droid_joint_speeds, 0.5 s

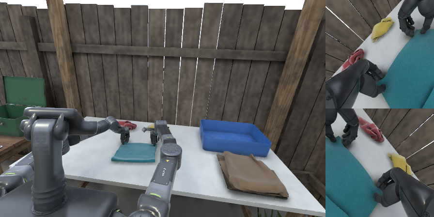R joints 103 12 -91 33 94 -53 -6, 779 -122 16, 0 0 -100, 90 43 0, 19, tips 15 28 124, 21 61 125, 4 62 125, -13 61 122, -28 63 109. L joints 102 14 -88 49 74 -57 23, 756 87 17, 0 0 -100, -96 27 0, 18, tips 14 -29 125, 21 -61 126, 4 -61 125, -13 -61 122, -27 -65 109. Torso joints 144. Base. Camera -146 -290 641, 93 11 -35, 13 -99 4

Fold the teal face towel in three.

[0.03, 0.08, -0.12, 0.15, 0.05, 0.04, 0.09, 0.95, 0.000, 0.013, 0.001, 0.000, -0.016, 0.001, 0.000, -0.014, 0.001, 0.000, -0.015, 0.000, -0.001, -0.017, 0.000, 0.00, 0.05, -0.01, 0.10, -0.03, -0.01, 0.06, 1.00, 0.000, -0.015, 0.000, 0.000, 0.019, 0.000, 0.000, 0.015, 0.000, 0.000, 0.015, 0.000, 0.000, 0.016, 0.000, 0.001, 0.000, 0.000, 0.000]
